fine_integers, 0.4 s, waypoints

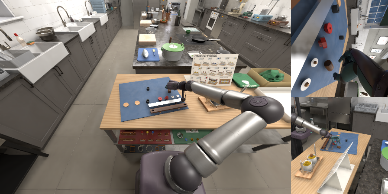R 671 -72 915, 70 -13 -71, 19 98 0, 26, tips 15 19 124, 15 76 125, 6 43 75, -10 40 66, -21 39 59. Base. Head 0 48. Camera 21 152 1511, 67 0 -74, 0 -100 0
67123,-7173,91511,2224,23457,-872,2583,1511,1854,12412,1542,7553,12516,587,4321,7469,-975,3965,6609,-2149,3895,5929,0,0,0,-21,8362

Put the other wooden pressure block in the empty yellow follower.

66923,-7228,88225,2028,23482,-899,2569,1499,1838,12416,1518,7567,12567,581,4332,7458,-982,4062,6623,-2098,3902,5976,4,-20,5,-30,8360
